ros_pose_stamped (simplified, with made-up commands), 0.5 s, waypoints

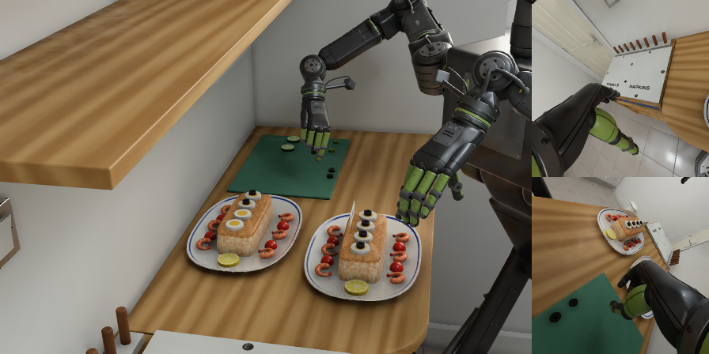R 175 -500 102, 16 -6 -99, 38 93 0, 18, tips 15 24 124, 15 69 125, 6 44 74, -10 40 66, -21 39 59. L 429 178 318, 0 0 -100, -100 0 0, 96, tips 15 12 123, 21 -106 124, 4 -106 125, -13 -107 122, -28 -104 102. Base. Camera 1171 915 858, -46 -78 -43, -85 52 -4
right_pose: {position: {x: 0.1752, y: -0.5004, z: 0.1018}, orientation: {x: 0.191, y: 0.978, z: -0.014, w: 0.082}}
right_gripper: {position: 0.0178}
right_thumb: {thumb_x: 0.0152, thumb_y: 0.0238, thumb_z: 0.1243}
right_index: {index_x: 0.0153, index_y: 0.0694, index_z: 0.1252}
right_middle: {middle_x: 0.0062, middle_y: 0.0437, middle_z: 0.0743}
right_ring: {ring_x: -0.0098, ring_y: 0.0398, ring_z: 0.0658}
right_little: {little_x: -0.0212, little_y: 0.0390, little_z: 0.0593}
left_pose: {position: {x: 0.4293, y: 0.1777, z: 0.3179}, orientation: {x: 0.707, y: -0.707, z: 0.000, w: 0.000}}
left_gripper: {position: 0.0960}
left_thumb: {thumb_x: 0.0150, thumb_y: 0.0120, thumb_z: 0.1231}
left_index: {index_x: 0.0211, index_y: -0.1056, index_z: 0.1242}
left_middle: {middle_x: 0.0040, middle_y: -0.1062, middle_z: 0.1253}
left_ring: {ring_x: -0.0126, ring_y: -0.1069, ring_z: 0.1215}
left_little: {little_x: -0.0282, little_y: -0.1044, little_z: 0.1022}
base: {forward: 0.0000, left: 0.0000, turn_left: 0.000}

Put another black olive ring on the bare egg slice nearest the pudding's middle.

right_pose: {position: {x: 0.1165, y: -0.5199, z: 0.0411}, orientation: {x: 0.131, y: 0.988, z: -0.010, w: 0.083}}
right_gripper: {position: 0.0176}
right_thumb: {thumb_x: 0.0149, thumb_y: 0.0236, thumb_z: 0.1246}
right_index: {index_x: 0.0146, index_y: 0.0697, index_z: 0.1249}
right_middle: {middle_x: 0.0061, middle_y: 0.0441, middle_z: 0.0741}
right_ring: {ring_x: -0.0098, ring_y: 0.0399, ring_z: 0.0656}
right_little: {little_x: -0.0213, little_y: 0.0395, little_z: 0.0589}
left_pose: {position: {x: 0.4294, y: 0.1775, z: 0.3178}, orientation: {x: 0.707, y: -0.707, z: 0.000, w: 0.000}}
base: {forward: 0.0000, left: 0.0001, turn_left: 0.000}
